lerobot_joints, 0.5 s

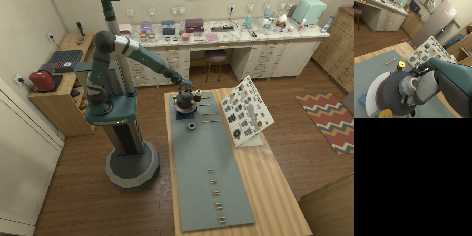R joints -97 19 113 11 0, -21 541 1093, 0 0 -100, -12 99 0, 39, tips 12 9 125, 18 81 126, 6 45 69. Torso joints 720. Base. Camera 852 393 1921, -62 6 -78, 11 99 0
{"j1.pos": -97.0, "j2.pos": 19.1, "j3.pos": 113.3, "j4.pos": 10.5, "j5.pos": 0.0, "grip.pos": 40, "thumb_x.pos": 11.8, "thumb_y.pos": 9.2, "thumb_z.pos": 124.6, "index_x.pos": 18.4, "index_y.pos": 81.0, "index_z.pos": 125.7, "middle_x.pos": 6.3, "middle_y.pos": 44.8, "middle_z.pos": 69.4, "t1.pos": 720.4, "forward.pos": 0.0, "left.pos": 0.0, "turn_left.pos": 0.0}

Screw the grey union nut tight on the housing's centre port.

{"j1.pos": -96.9, "j2.pos": 19.1, "j3.pos": 113.3, "j4.pos": 10.5, "j5.pos": 0.0, "grip.pos": 7, "thumb_x.pos": 0.8, "thumb_y.pos": 31.2, "thumb_z.pos": 125.1, "index_x.pos": 30.0, "index_y.pos": 59.8, "index_z.pos": 123.8, "middle_x.pos": 6.3, "middle_y.pos": 44.8, "middle_z.pos": 69.5, "t1.pos": 720.4, "forward.pos": 0.2, "left.pos": 0.0, "turn_left.pos": 0.0}
